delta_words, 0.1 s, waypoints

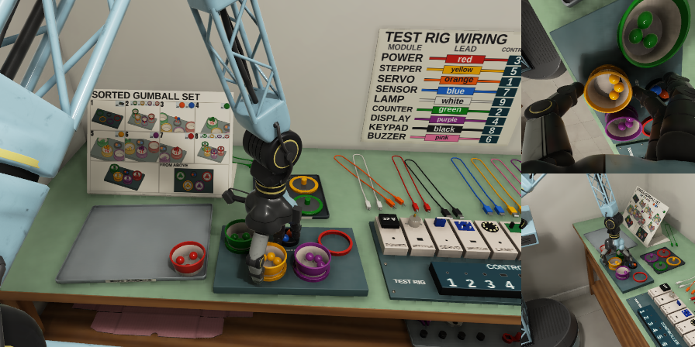R 23 619 622, 0 100 0, 40 0 92, 82, tips 0 -54 177, 30 99 174, 0 50 178, -30 98 174. Camera 679, 1 54 84, 100 -1 0

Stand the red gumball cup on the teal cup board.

R right 0 tipaway 0 open 25t500485500i500520488m500512500r500520488
